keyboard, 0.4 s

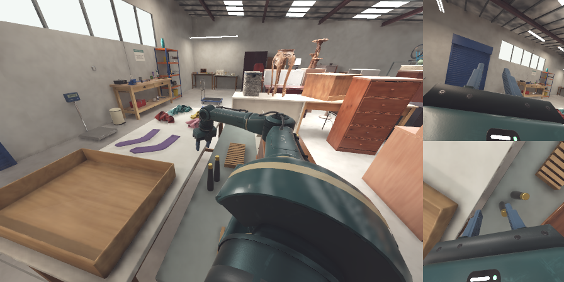R -47 393 657, -15 96 22, 84 1 54, 52. L -556 -2 -70, -72 -46 52, 58 0 81, 42. Base. Head -60 29. Camera 684, 0 48 88, 100 0 0

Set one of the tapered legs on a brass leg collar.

R> d34 f47 s7 k10 e2 l7
